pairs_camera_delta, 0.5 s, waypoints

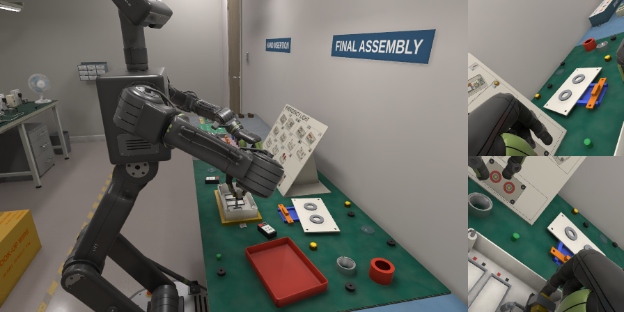R 16 130 1000, 1 93 36, 99 -7 15, 7, tips 15 32 124, 16 65 125, 6 45 64, -10 43 56, -22 41 52. L 79 21 1134, 21 97 11, -81 11 57, 7, tips 15 -31 125, 15 -62 125, 6 -44 74, -10 -40 66, -21 -39 60. Base. Camera 564, -1 -93 -37

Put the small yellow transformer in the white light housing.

R: position x=+1 y=+2 z=-1 rotation rx=-0.1 ry=-0.1 rz=+0.0 grip=-7 thumb thumb_x=+1 thumb_y=+12 thumb_z=-4 index index_x=+1 index_y=-13 index_z=-4 middle middle_x=+0 middle_y=+0 middle_z=+1 ring ring_x=+0 ring_y=+0 ring_z=+0 little little_x=+0 little_y=+0 little_z=+0 | L: position x=+1 y=+1 z=-1 grip=-1 thumb thumb_x=+0 thumb_y=+0 thumb_z=+0 index index_x=+0 index_y=+0 index_z=+0 middle middle_x=+0 middle_y=+0 middle_z=-1 ring ring_x=+0 ring_y=+0 ring_z=+0 little little_x=+1 little_y=+0 little_z=-1 | base forward=+0 left=+0 turn_left=+0.0
